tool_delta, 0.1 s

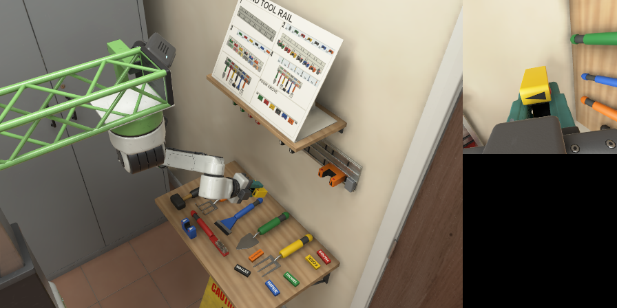R 86 1112 1033, 67 56 49, -45 83 -32, 26. Base. Camera 1375, 0 68 74, 100 0 0

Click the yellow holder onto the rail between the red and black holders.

R477458503520499500475
